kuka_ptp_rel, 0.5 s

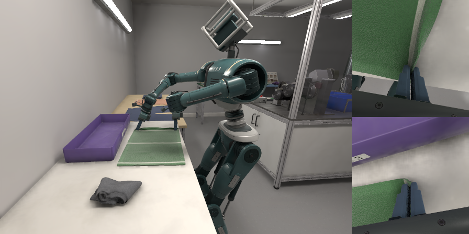R joints 82 35 -107 94 56 -61 76, 548 -162 868, 42 -3 -91, -6 -100 0, 4. L joints 71 -11 -98 87 71 -85 97, 301 -144 865, 0 1 -100, -5 -100 -1, 4. Torso joints 432. Base. Camera 426 918 1276, -11 -95 -30, -99 11 1

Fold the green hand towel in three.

R: PTP_REL {A1 4.27, A2 -2.19, A3 3.68, A4 2.28, A5 4.54, A6 -6.52, A7 -0.04}
R: GRIP(0.0)
L: PTP_REL {A1 4.36, A2 5.34, A3 5.12, A4 9.48, A5 3.70, A6 -5.27, A7 2.28}
L: GRIP(0.4)
